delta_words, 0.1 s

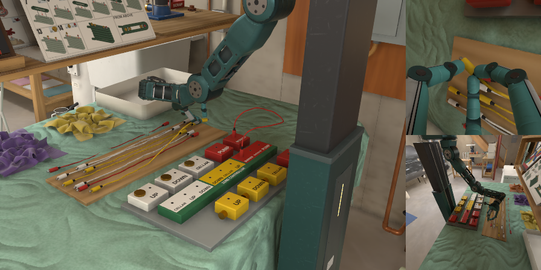R -3 662 1598, 54 79 28, -71 61 -36, 12, tips 0 -23 152, 9 5 149, -8 5 150. Base. Camera 1549, 1 42 91, 100 -2 0

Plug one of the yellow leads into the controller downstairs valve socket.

R up 2 near 1 cw 1 close 12i487493491m513493491 B500500500
